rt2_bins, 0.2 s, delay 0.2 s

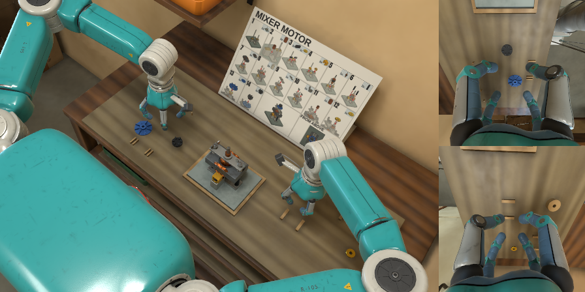R 446 -268 121, -1 1 -100, 73 -68 -1, 37, tips 0 -25 123, 24 0 123, 0 25 123, -25 0 124. L 395 153 149, 1 0 -100, -70 -71 0, 64, tips 0 39 123, 39 0 123, 0 -38 123, -39 0 123. Base. Camera -55 -352 1034, 45 31 -84, 64 -77 6

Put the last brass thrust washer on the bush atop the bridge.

0 128 128 128 128 128 128 180 128 128 128 128 128 128 128 128 128 128 128 128 126 153 120 128 128 128 127 128 128 128 128 128 128 128 128 128 128 128 128 128 128 128
